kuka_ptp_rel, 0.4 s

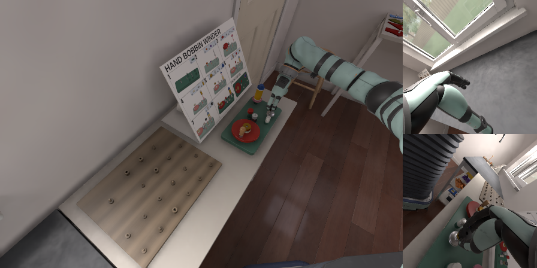R joints -38 51 55 71 142 -120 -59, 72 -658 78, 0 1 -100, 72 70 0, 18, tips 12 24 104, 20 55 105, 5 55 104. L joints 68 -15 26 106 43 -162 56, 537 158 319, 0 0 -100, -100 0 0, 81, tips 13 10 103, 18 -89 104, 3 -90 105. Torso joints 267. Base. Camera 402 -136 612, -7 -60 -79, -100 8 3

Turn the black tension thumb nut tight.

R: PTP_REL {A1 -4.32, A2 -14.59, A3 6.70, A4 19.72, A5 -25.17, A6 30.08, A7 27.94}
R: GRIP(2.8)
R: SET_thumb({thumb_x 0.9, thumb_y -1.3, thumb_z 0.7})
R: SET_index({index_x -0.7, index_y -1.1, index_z -0.3})
R: SET_middle({middle_x 0.7, middle_y -0.9, middle_z -0.4})
L: PTP_REL {A1 0.04, A2 0.04, A3 -0.09, A4 -0.15, A5 -0.04, A6 0.08, A7 0.06}
